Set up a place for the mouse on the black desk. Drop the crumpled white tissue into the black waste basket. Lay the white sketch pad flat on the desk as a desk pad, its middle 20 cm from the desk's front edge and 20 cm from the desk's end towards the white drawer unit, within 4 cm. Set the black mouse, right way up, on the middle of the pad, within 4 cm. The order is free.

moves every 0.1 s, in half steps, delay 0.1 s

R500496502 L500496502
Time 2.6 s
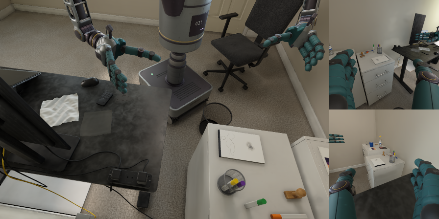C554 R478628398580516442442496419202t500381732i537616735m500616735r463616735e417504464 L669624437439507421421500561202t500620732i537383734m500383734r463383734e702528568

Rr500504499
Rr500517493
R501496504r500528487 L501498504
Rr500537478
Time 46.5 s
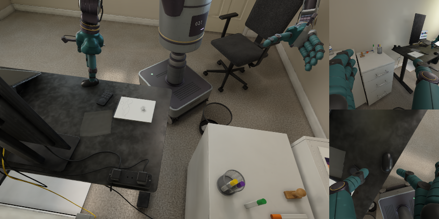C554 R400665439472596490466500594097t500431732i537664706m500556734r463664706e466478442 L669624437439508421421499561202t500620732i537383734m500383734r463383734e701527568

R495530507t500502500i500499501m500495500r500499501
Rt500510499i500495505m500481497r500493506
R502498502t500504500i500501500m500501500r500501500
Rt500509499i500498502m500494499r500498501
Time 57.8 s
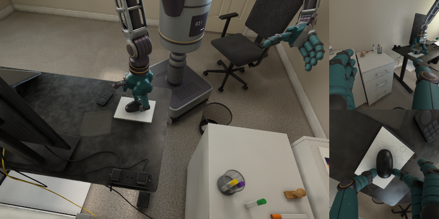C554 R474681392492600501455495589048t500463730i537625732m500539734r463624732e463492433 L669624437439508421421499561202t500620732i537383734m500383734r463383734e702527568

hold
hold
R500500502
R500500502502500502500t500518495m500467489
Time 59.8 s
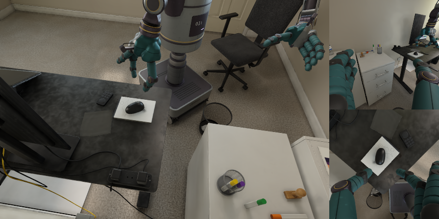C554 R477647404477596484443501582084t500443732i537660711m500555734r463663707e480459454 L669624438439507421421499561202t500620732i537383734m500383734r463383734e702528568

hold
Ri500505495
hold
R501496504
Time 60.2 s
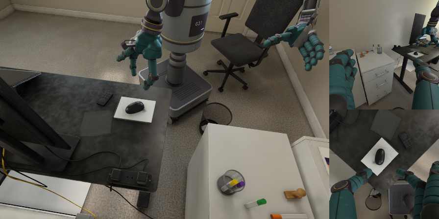C554 R476646404476596483443500582085t500442732i537661710m500556734r463664707e481458454 L669624437439507421421499561202t500620732i537383734m500383734r463383734e702527568

R501496504
R501494506
hold
hold
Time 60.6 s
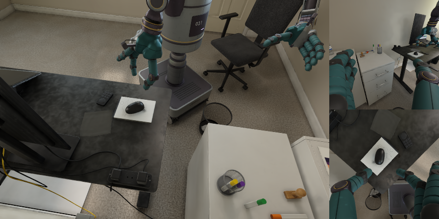C554 R477646405476596484443500582085t500442732i537661710m500556734r463664707e481458455 L669624437439507421421499561202t500620732i537383734m500383734r463383734e702527568

hold
hold
hold
hold
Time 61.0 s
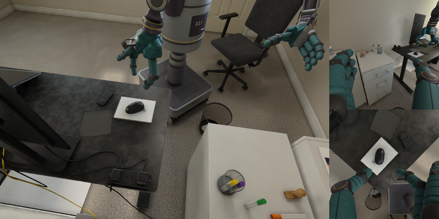C554 R477646405476596484443500582085t500442732i537661710m500556734r463664707e481458455 L669624437439507421421499561202t500620732i537383734m500383734r463383734e701527568

hold
hold
hold
hold
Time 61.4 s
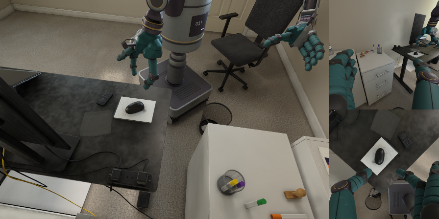C554 R477646405476596484443500582085t500442732i537661710m500556734r463664707e481458455 L669624437439507421421499561202t500620732i537383734m500383734r463383734e701527568

done
